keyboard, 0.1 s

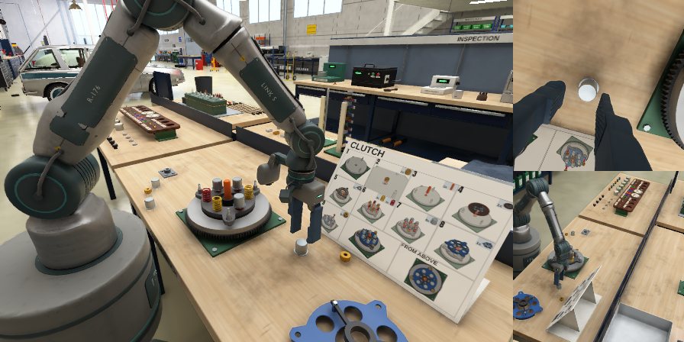R 103 430 570, 0 100 0, -60 0 80, 46. Base. Camera 494, 0 42 91, 100 1 0

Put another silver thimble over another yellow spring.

> f2
